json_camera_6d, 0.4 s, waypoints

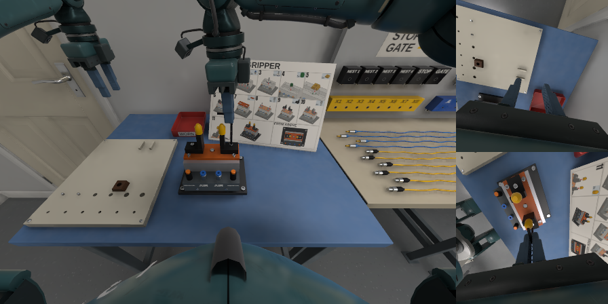R 3 -82 351, 7 74 67, 15 -67 72, 4. L -359 -191 464, 0 73 68, 0 -68 73, 43. Base. Head 0 43. Camera 1245, 0 -73 -68
{"right": {"position": [0.003, -0.082, 0.351], "rotation": [-0.985, -0.052, 0.163, 0.155, -0.674, 0.722], "gripper": 0.004}, "left": {"position": [-0.359, -0.191, 0.464], "rotation": [-1.000, 0.000, -0.006, -0.004, -0.684, 0.729], "gripper": 0.043}, "base": [0.000, 0.000, 0.000], "head": [0.001, 0.751]}

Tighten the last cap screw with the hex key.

{"right": {"position": [0.005, -0.085, 0.354], "rotation": [-0.482, -0.546, 0.686, 0.876, -0.327, 0.354], "gripper": 0.000}, "left": {"position": [-0.359, -0.191, 0.464], "rotation": [-1.000, 0.000, -0.005, -0.003, -0.686, 0.728], "gripper": 0.043}, "base": [0.000, 0.000, 0.000], "head": [0.002, 0.750]}
